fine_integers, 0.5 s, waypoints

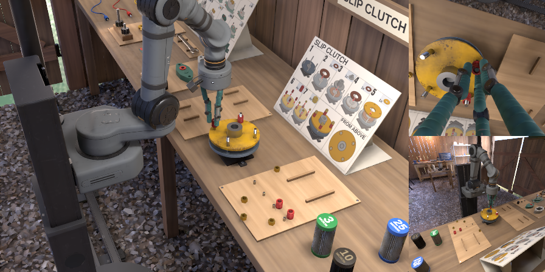R 427 27 116, 1 1 -100, -84 54 0, 18. Base. Camera -142 -1132 1027, 33 72 -60, 91 -42 -1
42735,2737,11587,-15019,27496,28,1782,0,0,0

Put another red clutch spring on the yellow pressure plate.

42758,2738,10214,-15066,27519,-164,993,0,39,0
